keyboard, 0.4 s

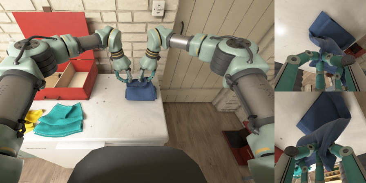R 32 451 488, -23 97 -8, 34 0 -94, 5, tips 0 -12 145, 9 3 144, -9 4 144. L -53 451 485, 24 97 -8, 34 -1 94, 3, tips 0 9 144, 9 -4 144, -8 -5 143. Base. Head 0 48. Camera 602, 0 75 66, 100 0 0

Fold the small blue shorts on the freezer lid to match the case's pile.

R> a1 r2 s46 k6 q1 x5 thumb 0 1 -1 index -2 -1 -1 middle 1 -1 -2 L> a1 r3 s45 k6 z14
